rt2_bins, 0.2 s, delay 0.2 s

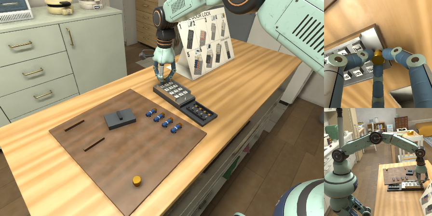R 626 -160 55, 0 0 -100, 52 -85 0, 17, tips 0 -17 146, 15 8 147, -14 8 146. Base. Camera 144 361 467, 52 -57 -63, -71 -70 4

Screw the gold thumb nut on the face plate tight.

0 128 127 128 128 128 42 251 128 128 128 128 128 128 128 128 128 128 128 128
